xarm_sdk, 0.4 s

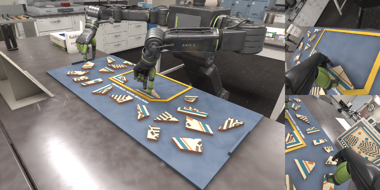R 562 -214 84, 0 1 -100, 87 49 1, 31, tips 15 15 125, 14 79 125, 6 44 74, -10 40 66, -21 38 59. L 485 141 33, 14 16 -98, 37 91 20, 29, tips 15 -16 125, 15 -77 125, 6 -44 73, -10 -40 63, -21 -39 58. Base. Camera 951 663 399, -56 -66 -49, -77 63 2
right.set_servo_cartesian([561.9, -214.3, 83.8, 179.7, -0.2, 119.3])
right.set_gripper_position(277)
right.move_thumb(14.8, 15.0, 124.7)
right.move_index(14.5, 78.9, 125.5)
right.move_middle(6.0, 43.6, 74.0)
right.move_ring(-9.5, 39.9, 65.7)
right.move_little(-21.2, 38.5, 59.2)
left.set_servo_cartesian([485.0, 140.5, 32.8, 168.6, 3.7, 156.9])
left.set_gripper_position(255)
left.move_thumb(15.0, -16.5, 124.6)
left.move_index(15.0, -76.8, 125.3)
left.move_middle(6.3, -43.8, 73.4)
left.move_ring(-10.0, -40.2, 62.8)
left.move_little(-21.3, -38.8, 58.0)
base.move(0.0, 0.0, 0.0)

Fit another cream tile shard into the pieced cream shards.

right.set_servo_cartesian([561.9, -214.2, 83.8, 179.7, -0.2, 119.3])
right.set_gripper_position(278)
right.move_thumb(15.0, 15.1, 124.7)
right.move_middle(6.0, 43.7, 73.5)
right.move_ring(-9.6, 39.9, 65.6)
right.move_little(-20.8, 38.5, 58.5)
left.set_servo_cartesian([488.6, 144.5, 32.8, 168.6, 3.7, 156.9])
left.set_gripper_position(256)
left.move_thumb(15.0, -16.6, 124.6)
left.move_index(15.0, -77.0, 125.3)
left.move_middle(6.3, -43.9, 73.8)
left.move_ring(-10.0, -40.2, 66.1)
left.move_little(-20.9, -38.8, 59.1)
base.move(0.1, 0.0, 0.0)
